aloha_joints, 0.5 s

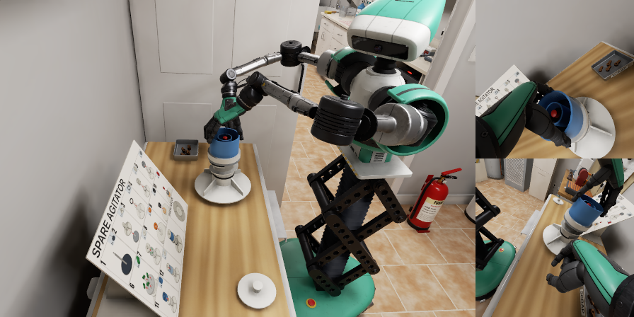R joints 93 59 -101 92 128 -64 -56, 449 -190 138, -21 4 -98, 17 99 0, 8, tips 15 30 124, 15 63 125, 6 43 74, -10 40 66, -22 39 60. L joints 108 28 -102 104 65 -74 82, 512 15 228, 0 0 -100, -100 -1 0, 96, tips 14 11 123, 21 -103 125, 3 -99 126, -13 -96 122, -28 -96 107. Torso joints 322. Base. Camera 571 923 751, -10 -83 -56, -99 8 6
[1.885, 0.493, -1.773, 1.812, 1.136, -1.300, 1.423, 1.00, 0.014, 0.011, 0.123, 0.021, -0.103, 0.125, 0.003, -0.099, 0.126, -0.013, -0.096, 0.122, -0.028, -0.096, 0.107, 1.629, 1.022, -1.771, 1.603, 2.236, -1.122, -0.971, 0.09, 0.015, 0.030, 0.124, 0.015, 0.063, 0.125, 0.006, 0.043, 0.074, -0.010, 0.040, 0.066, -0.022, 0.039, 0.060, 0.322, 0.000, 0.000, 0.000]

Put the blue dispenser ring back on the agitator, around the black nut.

[1.883, 0.497, -1.769, 1.816, 1.133, -1.303, 1.421, 0.69, 0.015, 0.000, 0.126, 0.021, -0.097, 0.127, 0.003, -0.096, 0.126, -0.013, -0.095, 0.122, -0.028, -0.096, 0.107, 1.629, 1.022, -1.771, 1.602, 2.236, -1.123, -0.971, 0.09, 0.015, 0.030, 0.124, 0.015, 0.064, 0.125, 0.006, 0.043, 0.074, -0.010, 0.040, 0.066, -0.022, 0.039, 0.060, 0.322, 0.000, 0.000, 0.000]
